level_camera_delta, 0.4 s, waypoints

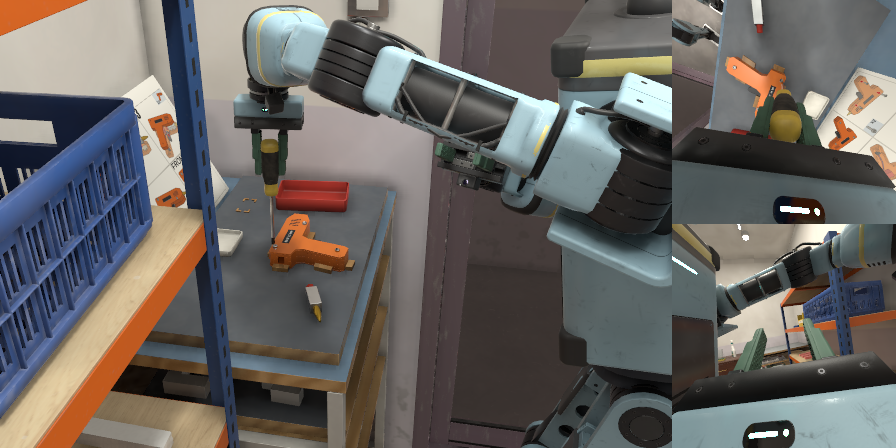R 192 436 990, -42 -48 -77, -87 -3 50, 52. L -114 493 1073, -2 100 -9, -100 -2 4, 29. Base. Camera 1571, 0 49 87, 100 0 0

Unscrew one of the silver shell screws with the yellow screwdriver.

R500500500500499499500 L499494502499525499471 B500500500
